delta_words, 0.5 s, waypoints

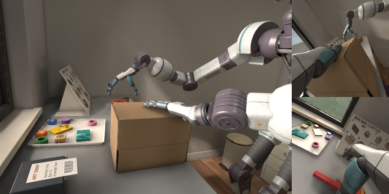R -126 263 1074, 2 100 -7, -99 1 -15, 119, tips 21 -24 146, 30 141 147, 6 141 148. L 100 272 582, -30 90 32, 61 44 -65, 35, tips 72 -128 92, 37 -178 119, 6 -190 125. Base. Camera 1177, 2 25 97, 100 -7 0

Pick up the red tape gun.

R left 34 down 27 away 93 tipaway 4 cw 2 tipleft 1t500500500i500501500m500500500 L down 11 near 3 tipnear 2 tipright 2 close 15t499500500i501505505m500508509 B500500500
